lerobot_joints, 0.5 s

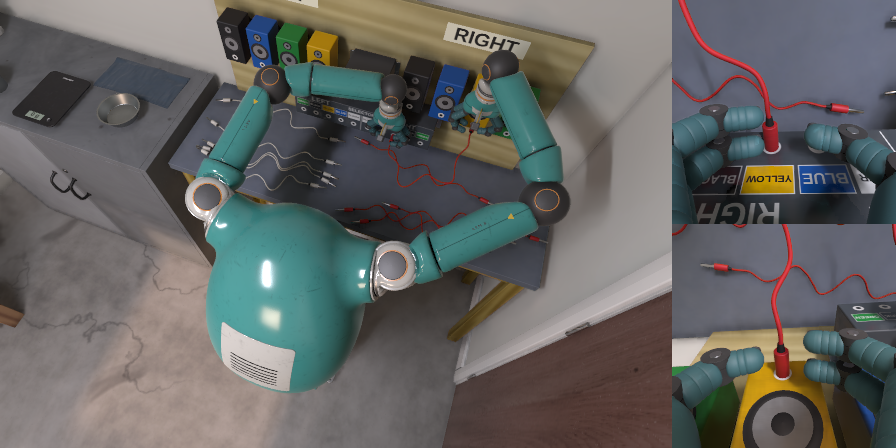R joints 140 83 -89 92 111 -100 -51, 513 -303 1122, 12 0 -99, 0 100 0, 27, tips 0 -23 129, 12 21 130, -12 21 130. L joints 132 28 -84 77 102 -85 -18, 514 -86 985, 14 -1 -99, 8 100 0, 27, tips 0 23 129, 12 -22 131, -12 -21 131. Torso joints 407. Base. Camera -293 -224 1978, 43 16 -89, 36 -93 1
{"right_j1.pos": 139.8, "right_j2.pos": 83.0, "right_j3.pos": -89.0, "right_j4.pos": 91.8, "right_j5.pos": 111.4, "right_j6.pos": -99.9, "right_j7.pos": -50.7, "right_grip.pos": 21, "right_thumb_x.pos": 0.0, "right_thumb_y.pos": -22.6, "right_thumb_z.pos": 129.2, "right_index_x.pos": 11.5, "right_index_y.pos": 21.0, "right_index_z.pos": 130.4, "right_middle_x.pos": -11.5, "right_middle_y.pos": 21.3, "right_middle_z.pos": 130.3, "left_j1.pos": 131.5, "left_j2.pos": 28.2, "left_j3.pos": -84.3, "left_j4.pos": 77.4, "left_j5.pos": 102.4, "left_j6.pos": -84.8, "left_j7.pos": -17.6, "left_grip.pos": 22, "left_thumb_x.pos": 0.0, "left_thumb_y.pos": 22.7, "left_thumb_z.pos": 129.1, "left_index_x.pos": 11.5, "left_index_y.pos": -21.7, "left_index_z.pos": 130.8, "left_middle_x.pos": -11.5, "left_middle_y.pos": -21.4, "left_middle_z.pos": 130.5, "t1.pos": 406.7, "forward.pos": 0.0, "left.pos": 0.0, "turn_left.pos": 0.0}

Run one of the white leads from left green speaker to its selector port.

{"right_j1.pos": 143.1, "right_j2.pos": 82.9, "right_j3.pos": -88.4, "right_j4.pos": 105.6, "right_j5.pos": 112.5, "right_j6.pos": -95.2, "right_j7.pos": -36.7, "right_grip.pos": 21, "right_thumb_x.pos": 0.0, "right_thumb_y.pos": -22.4, "right_thumb_z.pos": 129.2, "right_index_x.pos": 11.5, "right_index_y.pos": 20.9, "right_index_z.pos": 130.3, "right_middle_x.pos": -11.5, "right_middle_y.pos": 21.1, "right_middle_z.pos": 130.4, "left_j1.pos": 130.0, "left_j2.pos": 50.0, "left_j3.pos": -84.7, "left_j4.pos": 105.7, "left_j5.pos": 97.4, "left_j6.pos": -81.6, "left_j7.pos": -9.8, "left_grip.pos": 21, "left_thumb_x.pos": 0.0, "left_thumb_y.pos": 22.7, "left_thumb_z.pos": 129.1, "left_index_x.pos": 11.5, "left_index_y.pos": -21.5, "left_index_z.pos": 130.9, "left_middle_x.pos": -11.5, "left_middle_y.pos": -21.2, "left_middle_z.pos": 131.0, "t1.pos": 407.5, "forward.pos": 0.2, "left.pos": 0.0, "turn_left.pos": 0.0}
